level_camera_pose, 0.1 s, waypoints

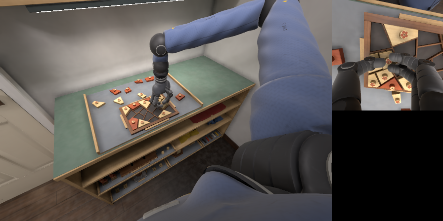R -28 561 583, 0 100 0, -81 0 -59, 5, tips 0 -16 158, 15 12 160, -15 11 160. Base. Camera 1434, 0 73 69, 100 0 0
R493640396500600500419500441005t500500500i500500500m500500500 B500500500

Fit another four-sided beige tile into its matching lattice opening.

R493641396499600500419500441004t500499500i500501499m500503500
